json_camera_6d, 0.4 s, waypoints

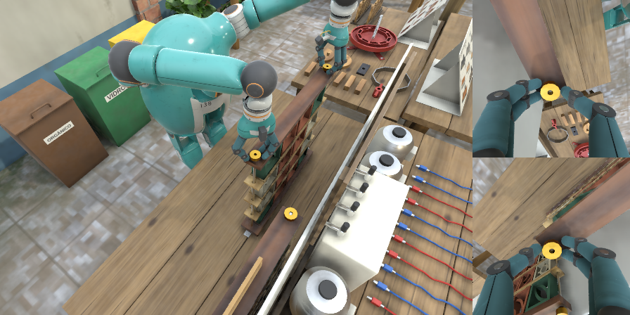R 49 -9 715, 2 60 80, 95 -27 18, 31, tips 0 -24 146, 12 24 146, -12 23 146. L 312 -315 939, 3 60 80, -52 -67 53, 29, tips 0 23 145, 12 -23 146, -12 -23 146. Base. Camera 1049, -3 -60 -80
{"right": {"position": [0.049, -0.009, 0.715], "rotation": [-0.324, -0.751, 0.575, 0.946, -0.271, 0.179], "gripper": 0.031, "thumb": [0.000, -0.024, 0.146], "index": [0.012, 0.024, 0.146], "middle": [-0.012, 0.023, 0.146]}, "left": {"position": [0.312, -0.315, 0.939], "rotation": [-0.855, 0.428, -0.294, -0.518, -0.674, 0.527], "gripper": 0.029, "thumb": [0.000, 0.023, 0.145], "index": [0.012, -0.023, 0.146], "middle": [-0.012, -0.023, 0.146]}, "base": [0.000, 0.000, 0.000]}

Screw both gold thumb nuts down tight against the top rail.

{"right": {"position": [0.049, -0.008, 0.713], "rotation": [-0.938, -0.264, 0.226, 0.347, -0.751, 0.561], "gripper": 0.035, "thumb": [0.000, -0.026, 0.146], "index": [0.012, 0.025, 0.146], "middle": [-0.012, 0.025, 0.146]}, "left": {"position": [0.311, -0.314, 0.937], "rotation": [-0.139, 0.792, -0.594, -0.990, -0.098, 0.101], "gripper": 0.034, "thumb": [0.000, 0.026, 0.145], "index": [0.012, -0.024, 0.146], "middle": [-0.012, -0.024, 0.146]}, "base": [0.000, 0.000, 0.001]}
